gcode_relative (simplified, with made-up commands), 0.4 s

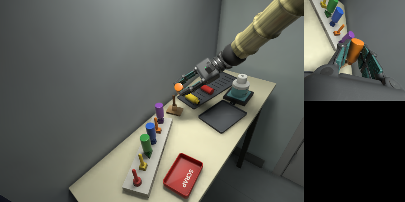R 877 -336 964, 60 65 -47, 79 -39 47, 32. Camera 551 170 1397, 55 -55 -63, -77 -63 -13

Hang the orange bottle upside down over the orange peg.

G91 G1 X8.5 Y55.4 Z15.6 A11.9 B1.6 C-11.2 S27.7
